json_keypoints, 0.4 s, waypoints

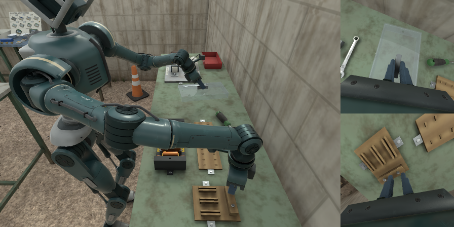R 613 -356 64, 0 -1 -100, 32 95 -1, 22. L 579 226 103, 57 9 -82, 16 -99 0, 13. Camera 437 -706 623, -3 80 -61, 100 3 -2
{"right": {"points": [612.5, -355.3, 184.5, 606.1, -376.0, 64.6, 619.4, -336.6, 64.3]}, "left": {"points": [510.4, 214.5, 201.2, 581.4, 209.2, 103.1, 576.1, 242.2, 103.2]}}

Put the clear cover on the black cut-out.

{"right": {"points": [612.2, -355.7, 184.7, 605.9, -376.3, 64.8, 619.2, -337.0, 64.5]}, "left": {"points": [486.4, 176.7, 234.9, 554.4, 159.8, 136.9, 556.4, 180.1, 137.0]}}
